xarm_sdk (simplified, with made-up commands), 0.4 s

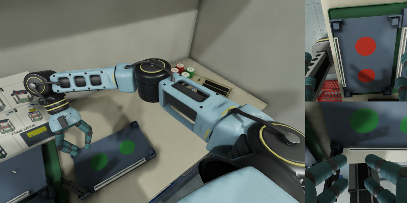R 431 -1 1010, -53 4 -85, -11 -99 2, 23, tips 19 -19 131, 19 20 131, -19 19 131, -19 -19 131. L 333 399 1056, -1 -9 -100, 99 -17 0, 112, tips 19 66 131, 19 -66 131, -19 -66 131, -19 66 131. Base. Head -39 46. Camera 116 -48 1446, 54 -44 -72, -63 -78 0
right.set_servo_cartesian([431.1, -1.0, 1009.9, 178.7, 32.0, -7.1])
right.set_gripper_position(173)
right.move_thumb(18.6, -19.3, 131.3)
right.move_index(18.6, 19.7, 131.3)
right.move_middle(-18.6, 19.2, 131.1)
right.move_ring(-18.6, -19.0, 131.1)
left.set_servo_cartesian([332.8, 399.0, 1056.0, 180.0, 5.0, 80.1])
left.set_gripper_position(850)
left.move_thumb(18.6, 66.1, 131.0)
left.move_index(18.6, -66.1, 131.0)
left.move_middle(-18.6, -66.1, 131.0)
left.move_ring(-18.6, 66.1, 131.0)
base.move(0.0, 0.0, 0.0)
head.move(-39.1, 46.0)

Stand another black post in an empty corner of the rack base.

right.set_servo_cartesian([456.5, -144.8, 1001.2, 179.2, 17.2, -2.2])
right.move_thumb(18.6, -19.1, 131.3)
right.move_index(18.6, 19.5, 131.2)
right.move_middle(-18.6, 18.7, 130.6)
right.move_ring(-18.6, -18.7, 130.9)
left.set_servo_cartesian([332.8, 398.9, 1056.2, 180.0, 5.0, 80.1])
